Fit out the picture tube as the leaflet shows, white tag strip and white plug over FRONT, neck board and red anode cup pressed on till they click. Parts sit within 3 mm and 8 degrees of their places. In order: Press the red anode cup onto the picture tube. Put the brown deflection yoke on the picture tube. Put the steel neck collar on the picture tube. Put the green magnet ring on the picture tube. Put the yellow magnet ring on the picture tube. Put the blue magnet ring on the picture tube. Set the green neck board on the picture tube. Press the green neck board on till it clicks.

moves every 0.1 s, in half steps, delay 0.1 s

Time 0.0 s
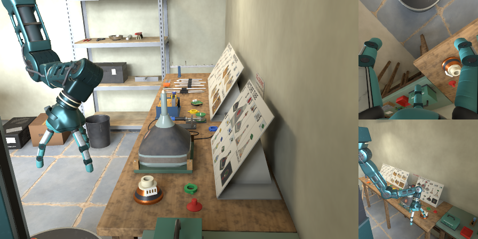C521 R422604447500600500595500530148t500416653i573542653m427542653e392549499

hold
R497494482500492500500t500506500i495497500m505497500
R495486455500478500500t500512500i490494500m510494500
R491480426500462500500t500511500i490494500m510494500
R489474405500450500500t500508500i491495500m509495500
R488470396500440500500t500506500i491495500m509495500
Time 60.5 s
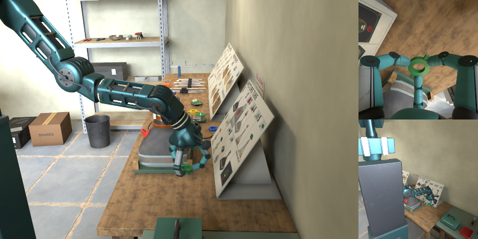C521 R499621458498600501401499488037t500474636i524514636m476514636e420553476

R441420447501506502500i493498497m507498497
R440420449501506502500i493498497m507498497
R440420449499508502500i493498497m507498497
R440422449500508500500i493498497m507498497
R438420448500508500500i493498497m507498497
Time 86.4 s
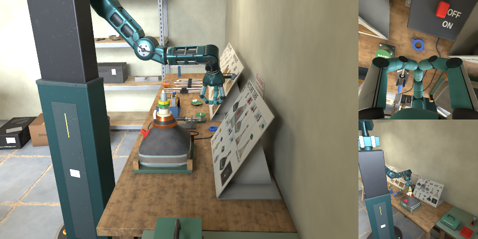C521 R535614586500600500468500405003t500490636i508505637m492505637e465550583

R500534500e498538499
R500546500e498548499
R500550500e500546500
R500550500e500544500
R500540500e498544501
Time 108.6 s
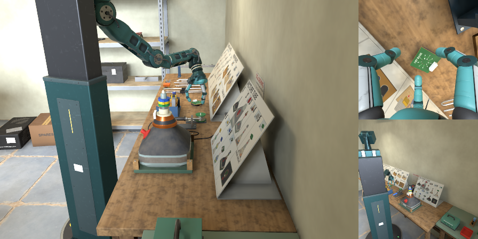C521 R523636671500600500457500590079t500452652i541524653m459524653e466570645

R500526500
R500516500
hold
R500502500
hold
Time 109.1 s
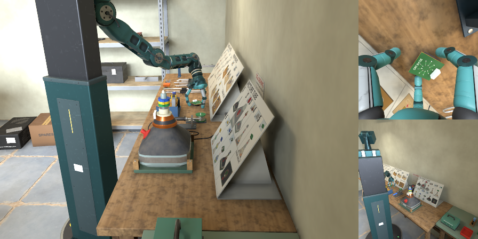C521 R523640671500600500457500590079t500452652i541524653m459524653e467570645

hold
Ri489494500m511494500
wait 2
Ri493496499m508495499
Ri490494498m512493497
Ri486492496m515491496
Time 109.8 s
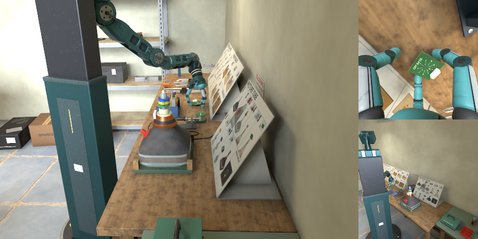C521 R523640671500600500457500590068t500452652i534520653m466520653e467570645

Ri483490495m518490494
Ri480488493m520489493
Ri477487492m522487492
hold
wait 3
R501500502
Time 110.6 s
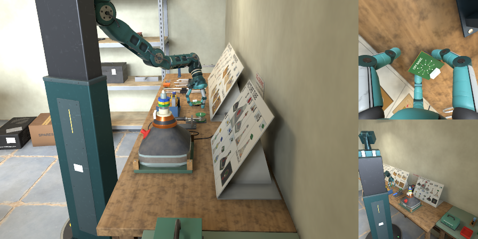C521 R523640671500600500457500590066t500452652i534519653m467519653e467570645

hold
hold
hold
R500496500
R500486500e498488499
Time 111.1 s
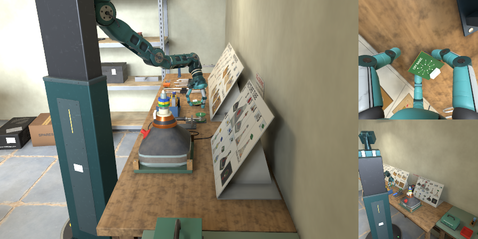C521 R523640672500600500457500590066t500452652i534519653m467519653e467569646

R500472500e500472500
R500456500e498462499
R499446498e497462497
R499448498e499460498
R500456500e500456500
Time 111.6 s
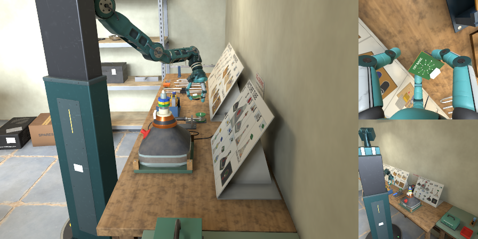C521 R524630672500600500457500590066t500452652i534519653m467519653e466563645

R500460500e502456501
R500458500e500458500
R500458500e500458500
R500458500e500458500
R500460500e500458500
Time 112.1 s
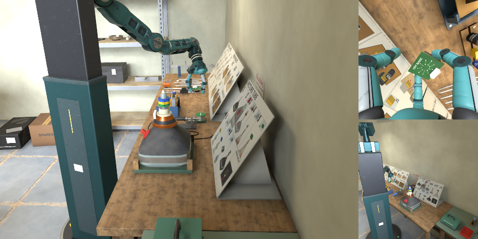C521 R524619672500600500457500590066t500452652i534519653m467519653e466551645

R500458500e500458500
R500462500e500458500
R500474500e501456502
Re501474502
hold
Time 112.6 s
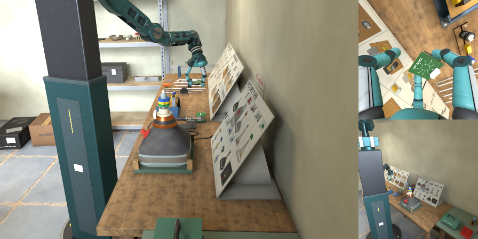C521 R524610672500600500457500590066t500452652i534519653m467519653e467540645

hold
hold
R500498500
R499496498501502498500
R496496486509518492500
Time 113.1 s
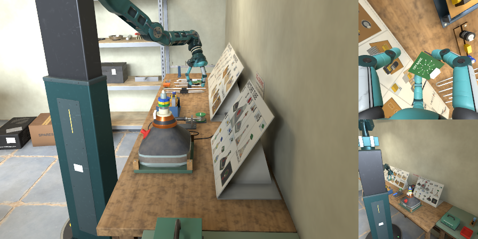C521 R524610672500600500457500590066t500452652i534519653m467519653e467539646

R492496472519538485500
R488496457527554479500
R487494446533564474500
R484490437535570473500
R482488430536572471500
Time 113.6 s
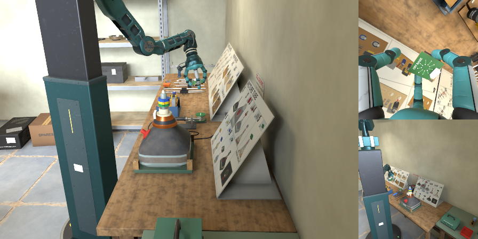C521 R521609660525595519503480598066t500452652i534519653m467519653e454557629

R479486423534572471500
R479484418534572471500
R479482416533572472500
R478482414533572472500
R479480412533572472500
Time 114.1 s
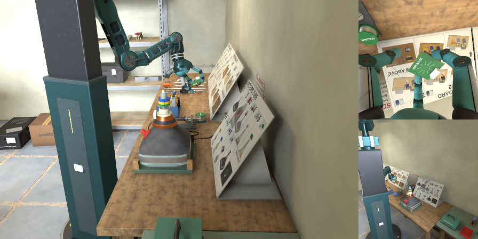C521 R517604639561577518550445567066t500452652i534519653m467519653e434568612

R479478410533574474500
R481476411532574476500
R481476411532574476500
R481474411532574476500
R482472409532576478500
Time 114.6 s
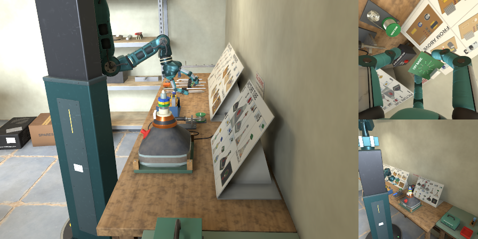C521 R512598617579561493562422513066t500452652i534519653m467519653e420570604

R482470409531576480500
R482468409531576480500
R482466409531576480500
R484464407533576481500
R484464407532576483500
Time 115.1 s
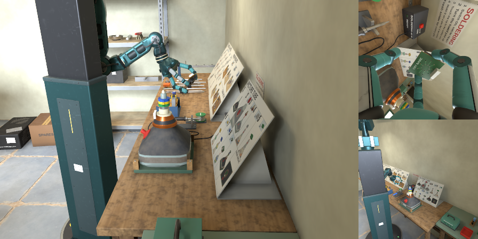C521 R507590591571555456534419453066t500452652i534519653m467519653e412570602

R482464407534576483500
R482464407534576483500
R482464407536576484500
R482462407536574484500
R480462406538574484500
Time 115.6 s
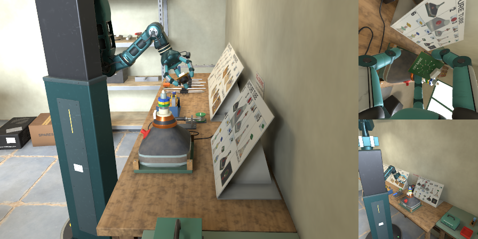C521 R502579563538566436472442423066t500452652i534519653m467519653e423570601

R480464408539574487500
R480466408539572487500
R479468412540570485500
R476470413544572486500
R477474418546570487500
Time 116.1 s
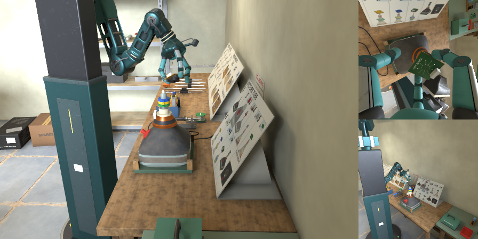C521 R495571540509586450421476444066t500452652i534519653m467519653e440565586

R477478424545568489500
R478484433547568489500
R480490442549564490500
R482502455544556492500
R485510468535544494500
